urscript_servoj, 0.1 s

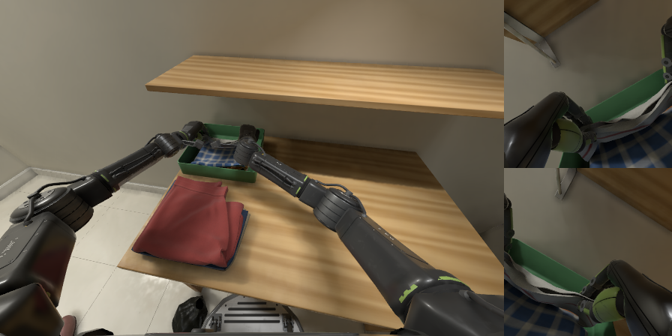R joints 59 2 -63 67 -13 -61 78, 698 34 94, 57 7 -82, 82 -13 56, 0, tips 16 36 125, 22 51 126, 5 50 127, -12 47 122, -28 49 109. L joints 65 39 -71 71 31 -18 51, 725 203 89, 52 -25 -82, -82 13 -56, 0, tips 14 -39 125, 19 -55 126, 4 -53 126, -12 -45 120, -28 -49 110. Torso joints 325. Base. Head 0 46. Camera 104 2 535, 69 0 -72, 0 -100 0
servoj([1.0217, 0.0292, -1.0946, 1.1691, -0.2296, -1.0669, 1.3541]) # right
rq_move(255) # right
set_thumb([0.016, 0.036, 0.125]) # right
set_index([0.022, 0.051, 0.126]) # right
set_middle([0.005, 0.050, 0.127]) # right
set_ring([-0.012, 0.047, 0.122]) # right
set_little([-0.028, 0.049, 0.109]) # right
servoj([1.1309, 0.6850, -1.2479, 1.2392, 0.5418, -0.3160, 0.8831]) # left
rq_move(255) # left
set_thumb([0.014, -0.039, 0.125]) # left
set_index([0.019, -0.055, 0.126]) # left
set_middle([0.004, -0.053, 0.126]) # left
set_ring([-0.012, -0.045, 0.120]) # left
set_little([-0.028, -0.049, 0.110]) # left
set_torso([0.325])
set_base([0.000, 0.000, 0.0000])
set_head([-0.0012, 0.8001])

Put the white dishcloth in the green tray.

servoj([1.0136, 0.0320, -1.0967, 1.1809, -0.2358, -1.0735, 1.3574]) # right
rq_move(253) # right
set_thumb([0.018, 0.069, 0.111]) # right
set_index([0.020, 0.033, 0.118]) # right
set_middle([0.005, 0.039, 0.121]) # right
set_ring([-0.012, 0.047, 0.121]) # right
servoj([1.1207, 0.6949, -1.2419, 1.2564, 0.5363, -0.3227, 0.8878]) # left
set_thumb([0.018, -0.071, 0.110]) # left
set_index([0.020, -0.036, 0.118]) # left
set_middle([0.005, -0.043, 0.121]) # left
set_ring([-0.012, -0.046, 0.120]) # left
set_little([-0.028, -0.050, 0.110]) # left
set_base([0.000, 0.000, -0.0001])
